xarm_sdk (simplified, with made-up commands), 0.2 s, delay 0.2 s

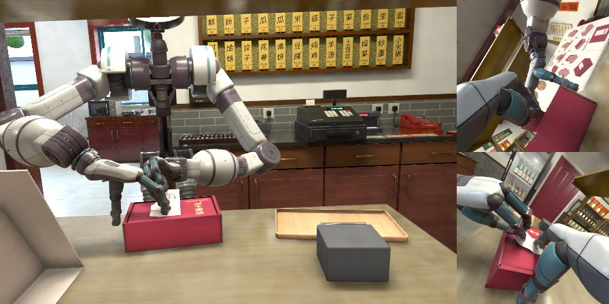R 772 -79 72, 10 26 -96, 32 90 28, 119, tips 21 -14 152, 30 130 154, 6 132 154. L 713 -22 108, 92 11 -37, -37 48 -79, 0, tips 21 -53 152, 30 -66 154, 6 -65 153. Base. Camera 1620 2 386, -96 18 -19, 19 98 -4
right.set_servo_cartesian([772.3, -78.7, 72.2, 163.9, 0.6, 160.1])
right.set_gripper_position(850)
right.move_thumb(21.3, -13.8, 151.8)
right.move_index(30.1, 129.7, 153.6)
right.move_middle(6.1, 132.2, 153.6)
left.set_servo_cartesian([712.7, -22.5, 107.9, -114.8, 29.2, -95.9])
left.set_gripper_position(0)
left.move_thumb(21.1, -52.7, 152.1)
left.move_index(29.7, -65.8, 153.7)
left.move_middle(6.4, -64.8, 152.5)
base.move(0.0, 0.0, 0.0)

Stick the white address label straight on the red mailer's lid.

right.set_servo_cartesian([772.1, -79.0, 66.0, 165.5, 0.0, 160.1])
right.move_thumb(21.4, -13.9, 151.8)
right.move_index(30.1, 129.9, 153.1)
right.move_middle(5.2, 128.0, 155.6)
left.set_servo_cartesian([714.6, -24.6, 113.8, -114.9, 29.1, -96.0])
left.move_thumb(21.1, -51.7, 152.1)
left.move_index(29.7, -64.8, 153.8)
left.move_middle(6.4, -63.8, 152.5)
base.move(0.1, 0.1, 0.0)
